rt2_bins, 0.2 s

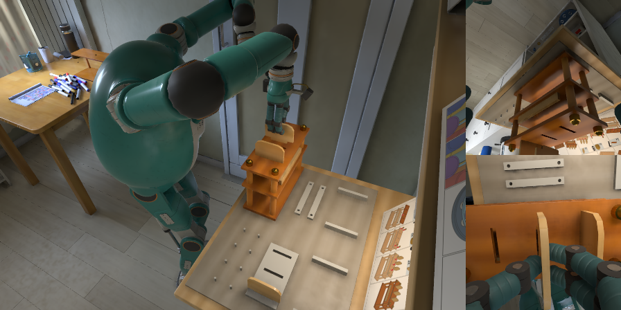R 398 -191 258, 2 -6 -100, -45 -89 4, 0, tips 0 -8 144, 12 9 146, -12 8 146. L 328 34 250, 12 -48 -87, 98 20 3, 126, tips 0 75 145, 12 -74 146, -12 -74 147. Base. Camera 323 -867 753, -6 75 -66, 100 4 -5

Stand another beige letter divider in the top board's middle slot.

0 127 131 122 128 128 128 255 128 128 128 128 128 128 128 128 128 128 128 128 128 128 128 0 128 128 128 128 128 128 128 128 128 128 128 128
